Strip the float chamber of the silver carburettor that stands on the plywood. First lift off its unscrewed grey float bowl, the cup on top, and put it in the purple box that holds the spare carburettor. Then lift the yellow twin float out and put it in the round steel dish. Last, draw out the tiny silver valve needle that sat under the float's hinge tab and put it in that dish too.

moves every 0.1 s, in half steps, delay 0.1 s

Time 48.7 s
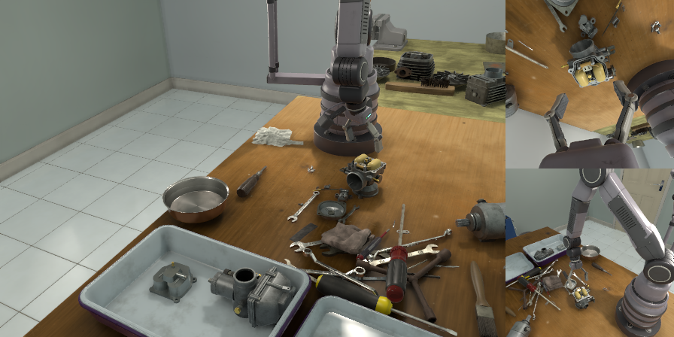C530 R556622488525594523434500575070

R502500499
hold
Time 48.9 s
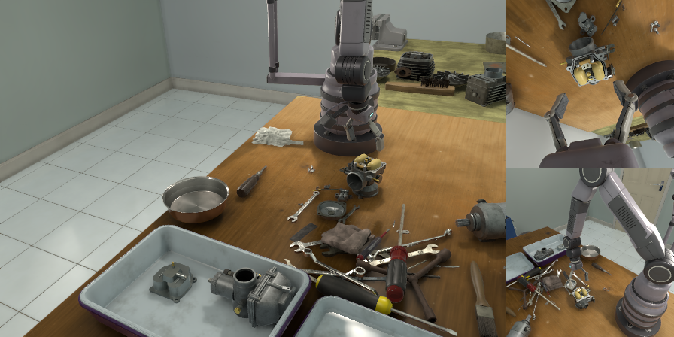C530 R557622488525594523432500574070

hold
hold
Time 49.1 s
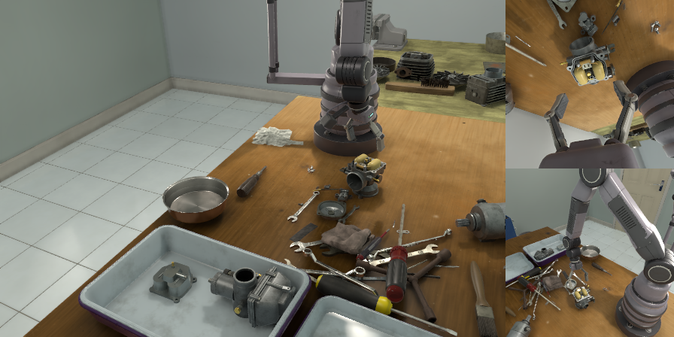C530 R557622488525594523432500574070

R502508504497500504500
R506518508493500508500
R512534512486498513500
